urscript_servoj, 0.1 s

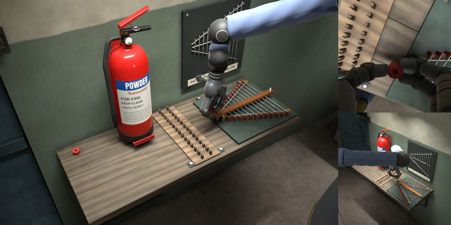R joints 89 86 -109 106 -68 -6 -146, 540 -676 86, 3 1 -100, -26 -96 -2, 18, tips 0 -22 158, 15 19 160, -15 18 159. Torso joints 725. Base. Camera 289 333 925, 31 -71 -63, -92 -39 -2
servoj([1.5507, 1.4994, -1.9090, 1.8521, -1.1935, -0.1086, -2.5441])
rq_move(225)
set_thumb([0.000, -0.022, 0.158])
set_index([0.015, 0.019, 0.160])
set_middle([-0.015, 0.018, 0.159])
set_torso([0.725])
set_base([0.000, 0.000, 0.0000])

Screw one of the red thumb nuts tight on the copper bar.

servoj([1.5331, 1.5211, -1.9021, 1.7939, -1.2046, -0.0843, -2.6710])
rq_move(250)
set_thumb([0.000, -0.009, 0.152])
set_index([0.015, 0.007, 0.154])
set_middle([-0.015, 0.007, 0.154])
set_base([0.000, 0.000, 0.0001])
